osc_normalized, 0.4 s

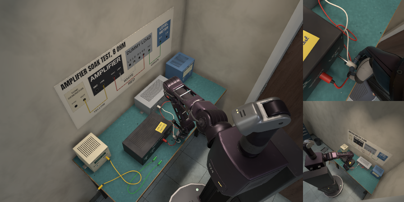R 77 -392 38, 59 9 -80, -69 -46 -56, 3, tips 16 28 90, 15 49 91, 5 38 53, -8 36 47, -18 35 42. Base. Camera 423 173 1234, -20 -59 -78, -94 34 -2

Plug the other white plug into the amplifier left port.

[0.041, -0.067, 0.005, 0.000, 0.000, 0.000, 1.00, 0.000, 0.000, 0.000, 0.000, 0.000, 0.000, 0.000, 0.000, 0.000, 0.000, 0.000, 0.000, 0.000, 0.000, 0.000, 0.000, 0.000, 0.000]
